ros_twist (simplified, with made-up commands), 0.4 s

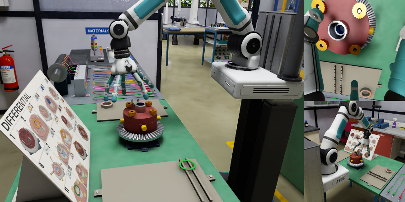R 579 162 168, -14 15 -98, 74 -64 -20, 158, tips 0 -89 147, 113 -37 129, 52 72 147, -52 72 146, -112 -36 130. Base. Camera 565 1079 513, -8 -92 -37, -100 8 2

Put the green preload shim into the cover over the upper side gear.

twist: {linear: {x: -0.085, y: 0.106, z: 0.068}, angular: {x: -0.03, y: -0.11, z: 0.38}}
gripper: {position: 0.132}
thumb: {thumb_x: 0.000, thumb_y: 0.030, thumb_z: 0.001}
index: {index_x: 0.000, index_y: 0.000, index_z: 0.000}
middle: {middle_x: -0.021, middle_y: -0.027, middle_z: 0.001}
ring: {ring_x: 0.020, ring_y: -0.030, ring_z: 0.001}
little: {little_x: 0.000, little_y: 0.000, little_z: 0.000}
cmd_vel: {linear: {x: 0.000, y: 0.000}, angular: {z: 0.000}}
